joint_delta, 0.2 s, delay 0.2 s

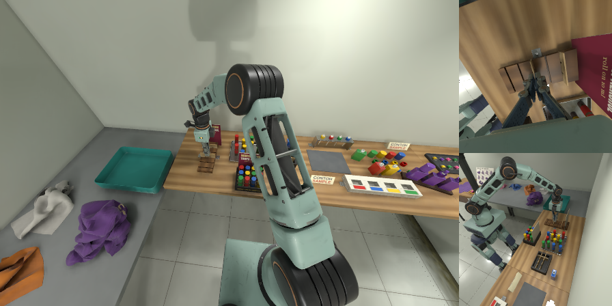R joints -25 50 14 80 -14 52 -47, 520 325 60, 0 0 -100, 100 -1 0, 2. Torso joints 397. Base. Camera -2 144 680, 65 7 -76, 11 -99 0

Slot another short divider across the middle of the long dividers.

R509451505497515550510498 B500500500
